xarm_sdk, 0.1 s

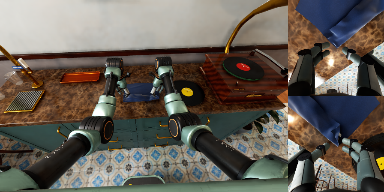R 627 -106 971, 4 5 -100, 71 -71 -1, 32, tips 0 -25 145, 12 24 146, -12 24 147. L 627 111 971, 4 -5 -100, -71 -71 1, 32, tips 0 25 145, 12 -24 147, -12 -24 147. Base. Camera 131 -3 1559, 62 -2 -78, -4 -100 0
right.set_servo_cartesian([626.9, -105.7, 971.5, -179.4, -3.5, 45.1])
right.set_gripper_position(213)
right.move_thumb(0.0, -24.8, 145.4)
right.move_index(11.5, 23.9, 146.5)
right.move_middle(-11.5, 23.8, 146.5)
left.set_servo_cartesian([626.6, 110.7, 971.5, 179.5, -3.5, -45.0])
left.set_gripper_position(215)
left.move_thumb(0.0, 25.0, 145.4)
left.move_index(11.5, -23.9, 146.6)
left.move_middle(-11.5, -24.1, 146.7)
base.move(0.0, 0.0, 0.0)

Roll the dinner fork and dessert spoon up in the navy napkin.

right.set_servo_cartesian([626.2, -105.4, 971.5, -179.4, -3.6, 45.1])
right.move_thumb(0.0, -24.9, 145.3)
right.move_index(11.5, 24.3, 146.4)
right.move_middle(-11.5, 23.6, 146.4)
left.set_servo_cartesian([625.7, 110.3, 971.3, 179.5, -3.5, -45.1])
left.set_gripper_position(213)
left.move_thumb(0.0, 24.7, 145.3)
left.move_index(11.5, -24.3, 146.6)
left.move_middle(-11.5, -24.2, 146.7)
base.move(46.9, -7.0, 0.3)
